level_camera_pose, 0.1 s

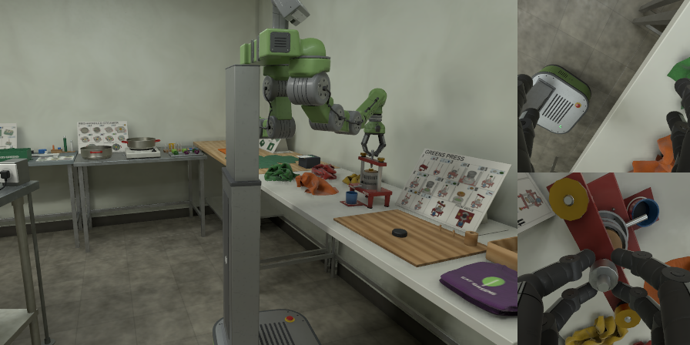R 538 289 1759, -1 100 0, -100 -1 9, 14, tips 18 -15 147, 18 15 147, -18 15 147, -18 -15 147. L -76 329 2074, 0 100 0, 67 0 75, 126, tips 18 74 147, 18 -74 147, -18 -74 147, -18 74 147. Base. Camera 530, 0 22 98, 100 -1 0
R635572690499600500400499509014t500500500i500500500m500500500r500500500 L481582769500600500567500575126t500500500i500500500m500500500r500500500 B500500500

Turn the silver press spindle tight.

R635572690500600501409500458014r500499499
